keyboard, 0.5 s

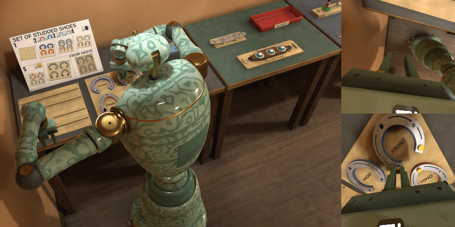R -271 1244 1300, 0 100 0, 99 1 -12, 13. L -547 1178 825, 1 100 0, 92 -1 38, 35. Base. Camera 1303, -1 77 64, 100 1 0

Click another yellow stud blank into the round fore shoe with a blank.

R> a1 f6 x13
